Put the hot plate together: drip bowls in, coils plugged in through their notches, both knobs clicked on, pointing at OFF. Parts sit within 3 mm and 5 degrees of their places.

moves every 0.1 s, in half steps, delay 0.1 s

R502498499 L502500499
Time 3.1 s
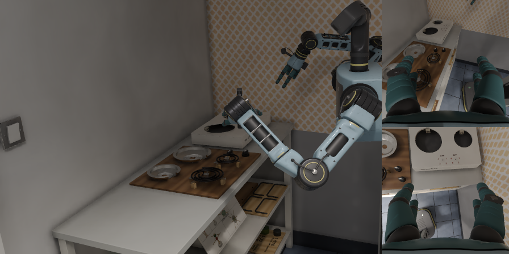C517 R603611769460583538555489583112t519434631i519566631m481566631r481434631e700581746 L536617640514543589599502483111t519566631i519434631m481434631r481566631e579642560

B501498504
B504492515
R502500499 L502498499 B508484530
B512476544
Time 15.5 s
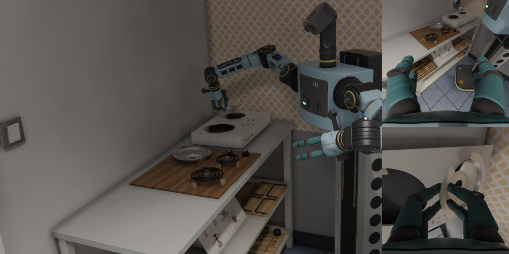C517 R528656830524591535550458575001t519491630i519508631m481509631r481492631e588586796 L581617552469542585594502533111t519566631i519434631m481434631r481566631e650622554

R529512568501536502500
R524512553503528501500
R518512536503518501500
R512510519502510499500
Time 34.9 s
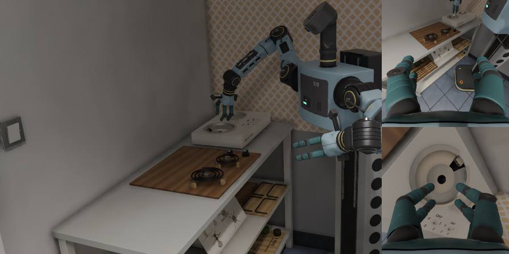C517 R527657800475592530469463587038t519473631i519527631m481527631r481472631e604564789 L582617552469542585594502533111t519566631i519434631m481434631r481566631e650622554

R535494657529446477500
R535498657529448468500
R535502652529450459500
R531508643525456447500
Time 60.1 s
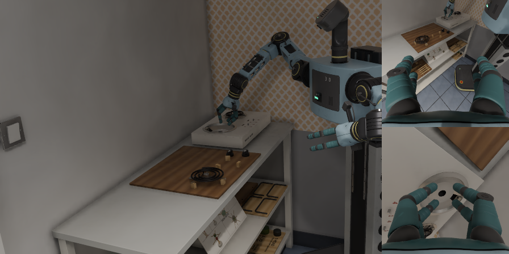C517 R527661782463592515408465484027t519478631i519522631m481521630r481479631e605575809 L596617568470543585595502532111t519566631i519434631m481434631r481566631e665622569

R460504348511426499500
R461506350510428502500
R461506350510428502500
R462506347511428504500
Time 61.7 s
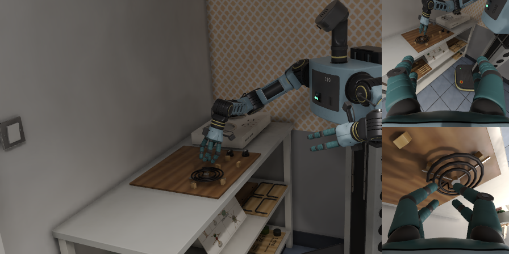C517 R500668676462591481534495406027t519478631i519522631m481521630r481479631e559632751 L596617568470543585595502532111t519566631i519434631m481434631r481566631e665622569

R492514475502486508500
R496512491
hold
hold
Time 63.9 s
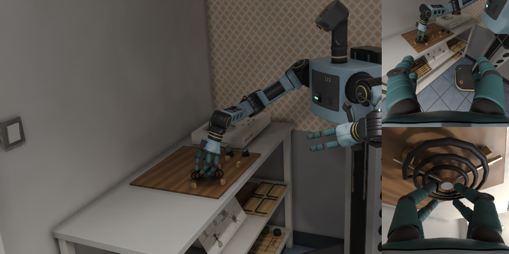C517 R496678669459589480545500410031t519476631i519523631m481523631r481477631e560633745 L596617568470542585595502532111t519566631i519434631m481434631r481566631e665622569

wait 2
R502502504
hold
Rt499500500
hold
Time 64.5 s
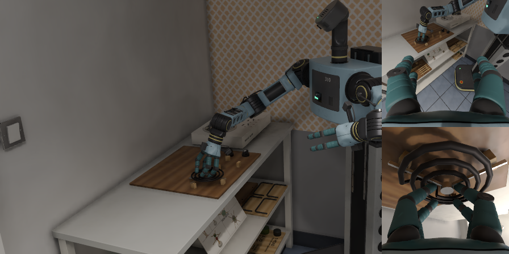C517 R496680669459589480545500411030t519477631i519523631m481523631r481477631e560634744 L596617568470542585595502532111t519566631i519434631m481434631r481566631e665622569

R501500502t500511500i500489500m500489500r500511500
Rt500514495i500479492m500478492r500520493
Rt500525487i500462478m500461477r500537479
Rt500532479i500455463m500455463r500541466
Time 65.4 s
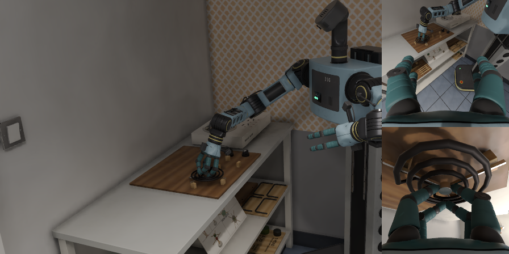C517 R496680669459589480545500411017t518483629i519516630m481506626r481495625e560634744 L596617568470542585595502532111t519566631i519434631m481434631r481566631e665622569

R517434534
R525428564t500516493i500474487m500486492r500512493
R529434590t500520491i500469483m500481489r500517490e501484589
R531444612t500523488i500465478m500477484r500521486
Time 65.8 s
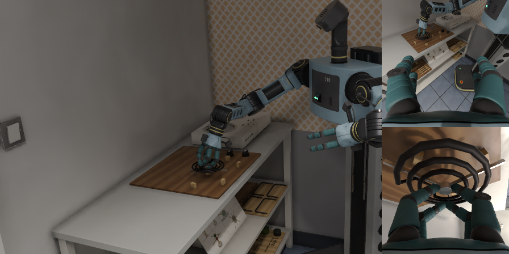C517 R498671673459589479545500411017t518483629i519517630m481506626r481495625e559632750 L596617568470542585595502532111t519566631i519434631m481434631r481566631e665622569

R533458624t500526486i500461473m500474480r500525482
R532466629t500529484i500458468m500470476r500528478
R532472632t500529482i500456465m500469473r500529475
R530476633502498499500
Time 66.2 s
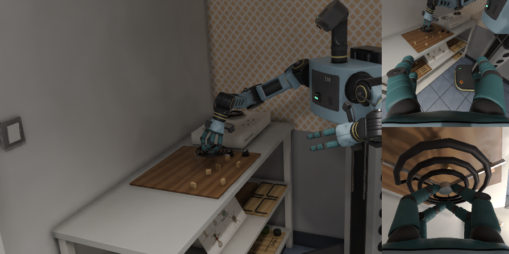C517 R503662693459589479545500410016t518484629i519516630m481505626r481496625e563630770 L596617568470542585595502532111t519566631i519434631m481434631r481566631e665622569

R530480633t500529483r500529476
R528484633
R528486633
R528488633
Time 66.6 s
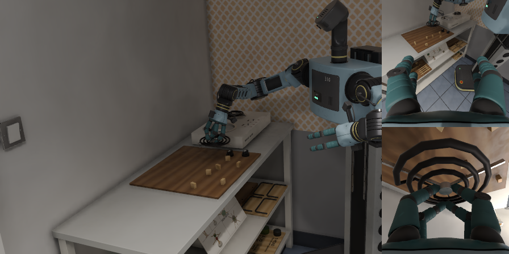C517 R508659715459589479545500411016t518484628i519516630m481505626r481496625e572624790 L596617568470542585595502532111t519566631i519434631m481434631r481566631e665622569

R528488633
R528490633
R526492634
R526494634
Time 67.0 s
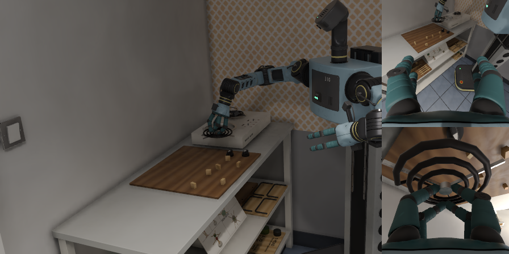C517 R512658738459589479545500411016t518484628i519516630m481505626r481496625e587610806 L596617568470542585595502532111t519566631i519434631m481434631r481566631e665622569

R525494632e579382524
R525496632
R524498633
R524500635502500499500
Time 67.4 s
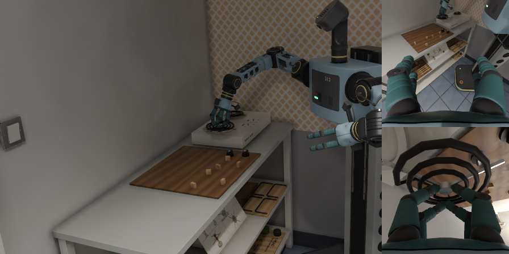C517 R517657760459589479546500411016t518484628i519516630m481505626r481496625e602588812 L596617568470542585595502532111t519566631i519434631m481434631r481566631e665622569

R524502635
R522506630
R519512620
R516514599500498500500
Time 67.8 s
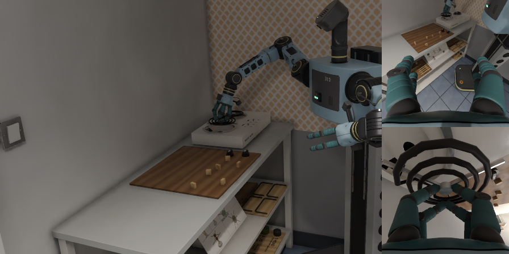C517 R520658783459589479546500411016t518484628i519516630m481505626r481496625e611579812 L596617568470542585595502532111t519566631i519434631m481434631r481566631e665622569

R512514574
R508514547
R503512525502500499500
R503508510
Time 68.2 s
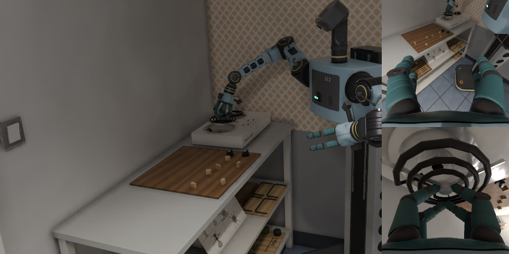C517 R522661798459589478547500412016t518484628i519516630m481505626r481496625e615580812 L596617569470543585595502532111t519566631i519434631m481434631r481566631e665622569

hold
hold
Rt500528484i500456463
hold
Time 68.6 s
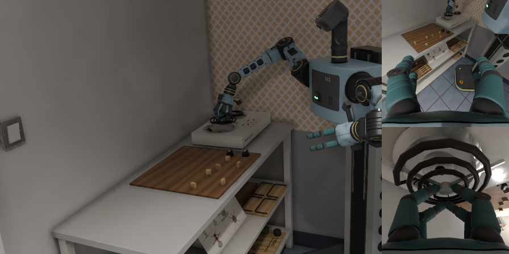C517 R522662799460589479546500411016t518484628i519516630m481505626r481496625e614581812 L596617568470543585595502532111t519566631i519434631m481434631r481566631e665622569

hold
hold
hold
R501496497
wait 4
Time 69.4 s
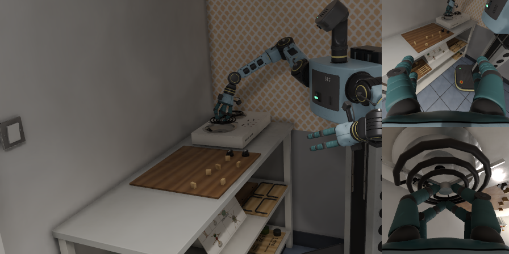C517 R522662799460589479546500411016t518484628i519516630m481505626r481496625e614581812 L596617568470543585595502532111t519566631i519434631m481434631r481566631e665622569

R502508499498498496500
R500520496495498494500
R500530496495498494500
R499532498496498496500
R502528499
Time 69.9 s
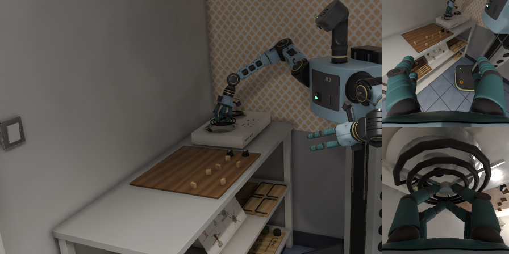C517 R522665798462590476547497412016t518484628i519516630m481505626r481496625e612583813 L596617568470543585595502532111t519566631i519434631m481434631r481566631e665622569

R502522499
R501514502
R497506504
R492500506
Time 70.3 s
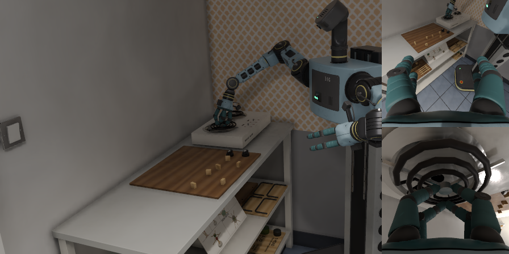C517 R522670798463590475548495412016t518484628i519516630m481505626r481496625e610585813 L596617568470543585595502532111t519566631i519434631m481434631r481566631e665622569

R488498508
R487496509
R487496509
R490498507
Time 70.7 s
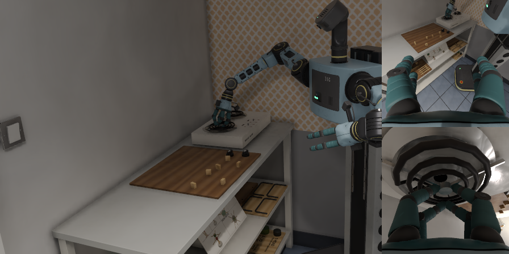C517 R520670799464590475548495412016t518484628i519516630m481505626r481496625e609587813 L596617568470543585595502532111t519566631i519434631m481434631r481566631e665622569

R493498504
R497500504
hold
hold
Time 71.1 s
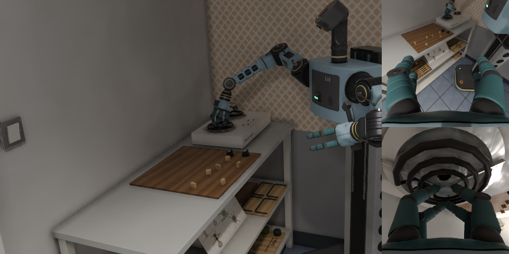C517 R518670800464590475548495412016t518484628i519516630m481505626r481496625e607588813 L596617568470543585595502532111t519566631i519434631m481434631r481566631e665622569

hold
hold
R502498499t500515494i500473485m500482489r500516490
Rt501500500i500500501m500499500r500499500
Rt500498500i500502500m500502500r500498500
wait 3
R503496501
R503492501
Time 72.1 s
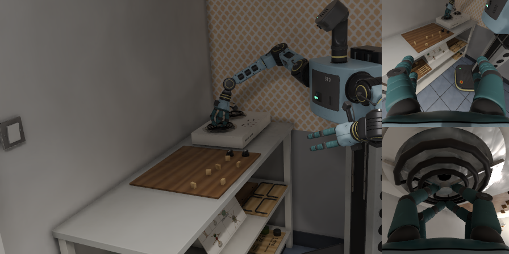C517 R518670800464590475548495412022t518481629i519519630m481508626r481493625e607588813 L596617568470543585595502532111t519566631i519434631m481434631r481566631e665622569

R503482501
R502470499t500501500
R504462498502500499500i500498500
R508460494508498498500
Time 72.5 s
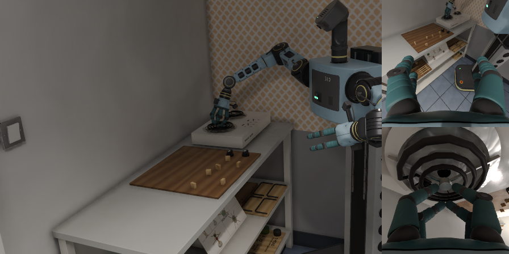C517 R518667800463590476548496412021t518482629i519519630m481508626r481493625e608587813 L596617568470543585595502532111t519566631i519434631m481434631r481566631e665622569

R511466477521498497500t500500501i500501500m500507502r500492503
R514476455538498497500t500498502i500503501m500510504r500489505
R514486424551494499500t500497502m500511504r500489505
R515494395555490504500m500508503r500492503
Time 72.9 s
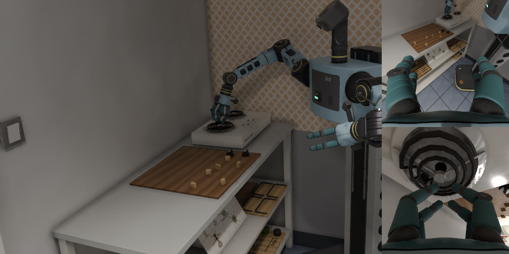C517 R520662795466593489549508413023t518481630i519520631m481514629r481486628e609583812 L596617569470543585595502532111t519566631i519434631m481434631r481566631e665622569

R515502372546484506500m500505502r500495502
R515508363525478505500t500499500i500501500m500503501
R519516361510476502500r500498500
R523524361499474498500i500501500r500498500
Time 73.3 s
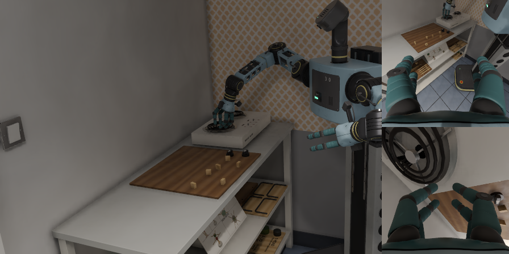C517 R522663774464593508557529423026t518479631i519521631m481521631r481480631e603586812 L596617568470543585595502532111t519566631i519434631m481434631r481566631e665622569

R524530363494474487500m500501500
R524534368493472472500
R522534382493476459500
R518534402496480451500
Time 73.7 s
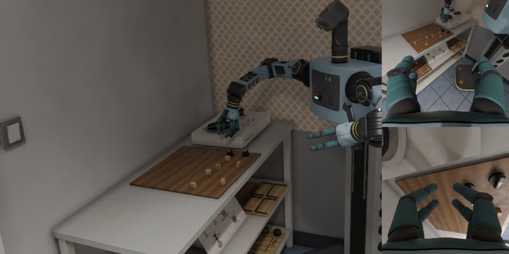C517 R526668750472596501571521432027t518479631i519522631m481521631r481478631e592604809 L596617568470543585595502532111t519566631i519434631m481434631r481566631e665622569

R516530428500486455500
R511526450503490465500
R508520471503494479500
R505516487
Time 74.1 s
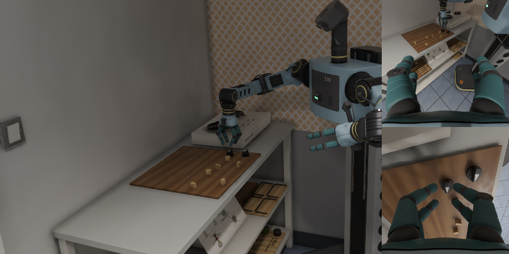C517 R529673738497600499579502438027t518479631i519522631m481522631r481478631e580622798 L596617568470543585595502532111t519566631i519434631m481434631r481566631e665622569

R503510496
hold
hold
hold
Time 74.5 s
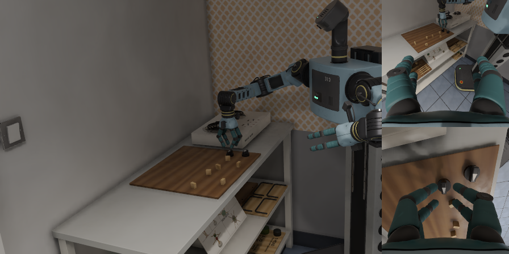C517 R529675737500600500579500439027t518479631i519522631m481522631r481478631e578624795 L596617568470542585595502532111t519566631i519434631m481434631r481566631e665622569

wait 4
R502500504
hold
hold
hold
R499514503i500499500m500499500
R496528506500502500500t500503499i500494498m500494498r500505499
R498540505t500501500i500499500m500499500r500501500
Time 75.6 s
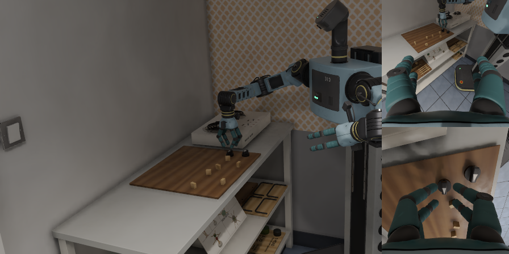C517 R529676737500600500579500439027t518479631i519522631m481521631r481478631e579624796 L596617568470542585595502532111t519566631i519434631m481434631r481566631e665622569

R499542503m500501500
R501536502t500499501i500502501
R501524502
hold
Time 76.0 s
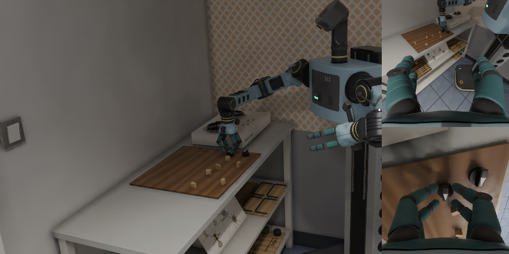C517 R528683737500600500579500438024t518479631i519520631m481520631r481480631e579626795 L596617568470542585595502532111t519566631i519434631m481434631r481566631e665622569

hold
R501502502
hold
hold
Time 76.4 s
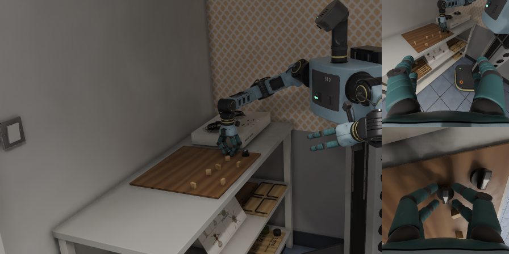C517 R528684738500600500579500438025t518479631i519520631m481521631r481480631e579627795 L596617568470542585595502532111t519566631i519434631m481434631r481566631e665622569

hold
Rt500506500i500495500m500496501r500504501
hold
Rt500506500i500495500m500496500r500504500
Rt500506500i500495500m500494500r500506500
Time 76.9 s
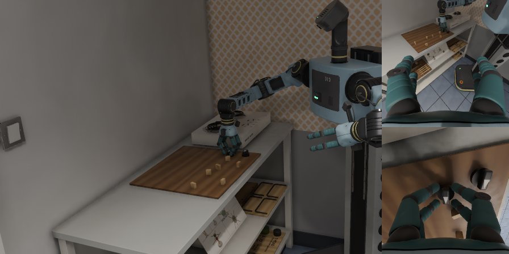C517 R528684738500600500579500438018t518483631i519517631m481519631r481482631e579627795 L596617568470542585595502532111t519566631i519434631m481434631r481566631e665622569

Rt500506500i500495500m500494500r500506500
Rt500506500i500495500m500495500r500505500
Rt500500499i500499500r500506500
Rt500505498i500492497m500492497r500507497
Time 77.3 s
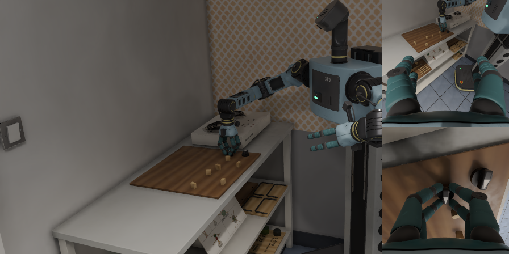C517 R528684738500600500579500438009t518488632i519514632m481514632r481487631e579627795 L596617568470542585595502532111t519566631i519434631m481434631r481566631e665622569

Rt500510495i500484493m500485493r500514493
Rt500514494i500479490m500479490r500519490
hold
hold
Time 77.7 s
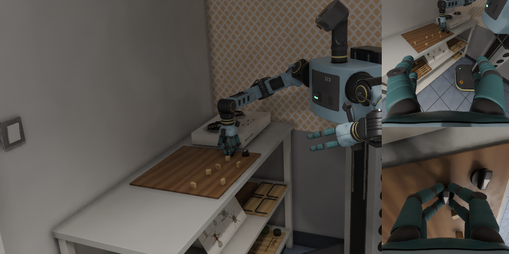C517 R528684738500600500579500438006t518490631i519513631m481513631r481489631e579627795 L596617568470542585595502532111t519566631i519434631m481434631r481566631e665622569

R501488502
R501470502
R497444513500506504500
R489422532500514513500
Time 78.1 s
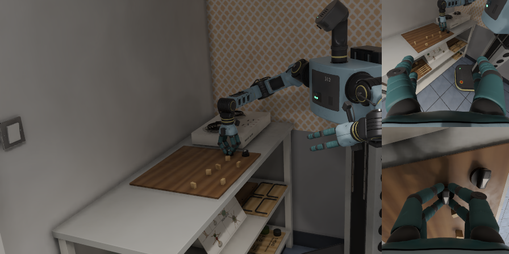C517 R528683738500600500579500438006t519490631i519512631m481513631r481489631e579626795 L596617568470542585595502532111t519566631i519434631m481434631r481566631e665622569

R481414556498526528500
R476422579496536542500
R478434596498544550500
R483446606498552550500
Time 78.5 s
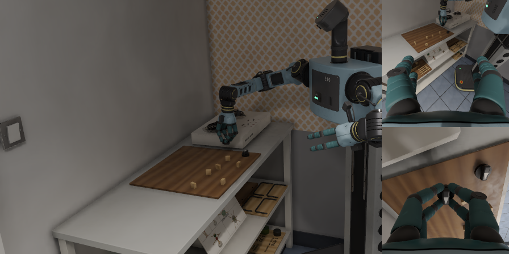C517 R525669746486599500569510428006t519490631i519512631m481513631r481489631e584617803 L596617568470542585595502532111t519566631i519434631m481434631r481566631e665622569

R494454614495558540500
R509462623493564526500e580358523
R527468627489568514500
R545476627487572506500
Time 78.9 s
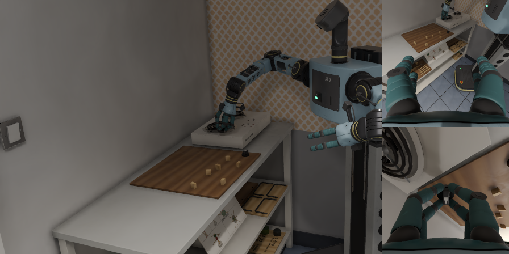C517 R523661765462592507537522410006t519490631i519512631m481513631r481489631e598592811 L596617568470542585595502532111t519566631i519434631m481434631r481566631e665622569

R567484623487574500500
R587490613486572494500
R598498599482568482500
R602504585477562471500
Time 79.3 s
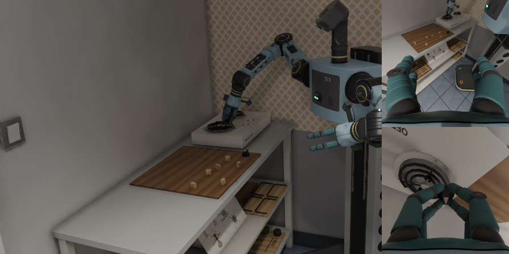C517 R531658784464592515501516401006t519490631i519512631m481513631r481489631e613574810 L596617568470542585595502532111t519566631i519434631m481434631r481566631e665622569

R597510570472554462500
R590514556472544461500
R576516541474534466500
R558518527480522474500
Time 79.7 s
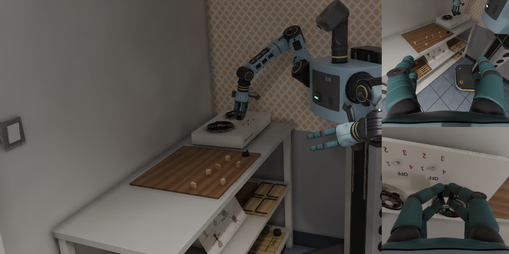C517 R550659799487599509464504407005t519490631i519512631m481513631r481489631e622567807 L596617568470542585595502532111t519566631i519434631m481434631r481566631e665622569

R537516517488514484500
R522514509493508490500
R511510504
hold
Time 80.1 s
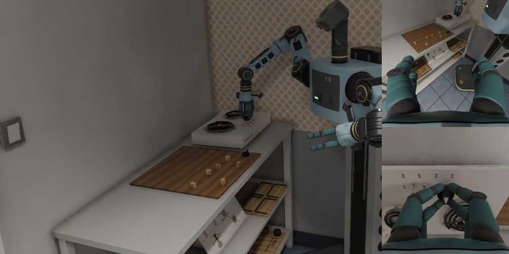C517 R558662802499600501454500411005t519490631i519512631m481513631r481489631e624568807 L596617568470542585595502532111t519566631i519434631m481434631r481566631e665622569

hold
hold
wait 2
R505510502500496500500
R507520501500492500500
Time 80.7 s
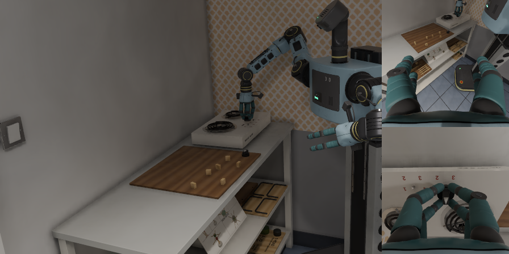C517 R558663803500600500453500412005t519490631i519512631m481513631r481489631e623568807 L596617568470542585595502532111t519566631i519434631m481434631r481566631e665622569

R507528501
R504528500
R503520501
Rt500511495m500480490
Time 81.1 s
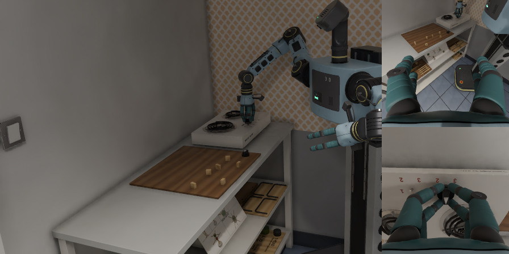C517 R559667803501600500456500410005t519490631i519512631m481513631r481489631e622569808 L596617568470542585595502532111t519566631i519434631m481434631r481566631e665622569

hold
hold
hold
R503506501
R503514501
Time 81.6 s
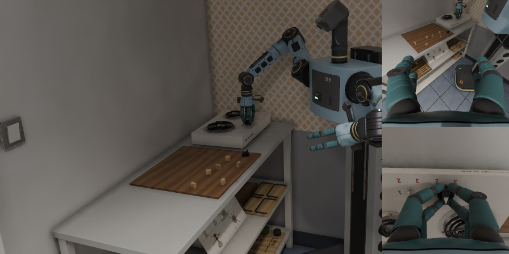C517 R559668803500600500457500410005t519491631i519512631m481513631r481489631e621569808 L596617568470543585595502532111t519566631i519434631m481434631r481566631e665622569

R503520501
R503522501
R503528501
R503532501t500512494m500481491
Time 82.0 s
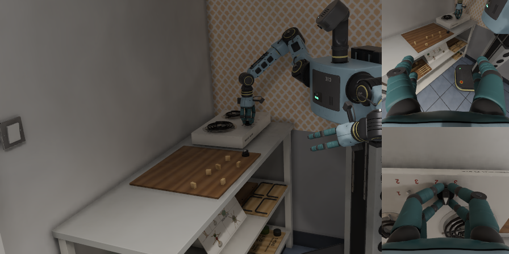C517 R559669803500600501456500410005t519490631i519512631m481512631r481489631e621570808 L597617568470542585595502532111t519566631i519434631m481434631r481566631e665622569

R504534503499498498500
R504534503
hold
R504532503498500496500
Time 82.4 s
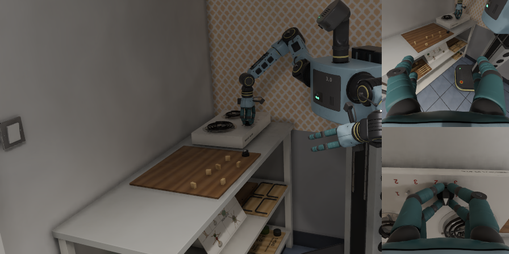C517 R559670802499600501457500410004t519491630i519511630m481512630r481488630e620570809 L597617568470542585595502532111t519566631i519434631m481434631r481566631e665622569

R504524503
R504514503
R504504503
R504496503
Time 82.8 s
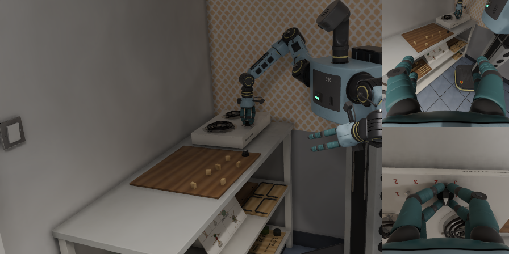C517 R559670802499600501457500410004t519491630i519511630m481512630r481488630e621570808 L597617568470542585595502532111t519566631i519434631m481434631r481566631e665622569

R503494501
R503492501
hold
hold
R503496501t499509497i500485494m500485494r500514494
